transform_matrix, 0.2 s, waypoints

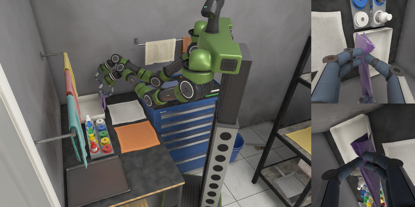R 801 -314 212, 32 11 -94, -89 -31 -34, 0, tips 0 -9 142, 12 8 144, -12 8 144. L 706 -156 212, 32 11 -94, 89 30 34, 1, tips 0 10 143, 12 -9 144, -12 -8 144. Base. Camera 104 1129 1104, 15 -80 -58, -98 -18 0
right matrix: 0.325 -0.888 0.325 0.801 -0.946 -0.306 0.109 -0.314 0.002 -0.342 -0.940 0.212; gripper: 0.000; thumb: 0.000 -0.009 0.142; index: 0.012 0.008 0.144; middle: -0.012 0.008 0.144
left matrix: -0.324 0.890 0.322 0.706 0.946 0.305 0.110 -0.156 -0.001 0.340 -0.940 0.212; gripper: 0.001; thumb: 0.000 0.010 0.143; index: 0.012 -0.009 0.144; middle: -0.012 -0.008 0.144
base: 0.000 0.000 0.000

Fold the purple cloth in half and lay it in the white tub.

right matrix: 0.323 -0.888 0.326 0.801 -0.946 -0.305 0.109 -0.314 0.002 -0.344 -0.939 0.212; thumb: 0.000 0.015 0.127; index: 0.012 -0.010 0.135; middle: -0.012 -0.010 0.135
left matrix: -0.324 0.889 0.323 0.706 0.946 0.304 0.110 -0.155 0.000 0.341 -0.940 0.212; gripper: 0.000; thumb: 0.000 -0.015 0.127; index: 0.012 0.011 0.134; middle: -0.012 0.010 0.135
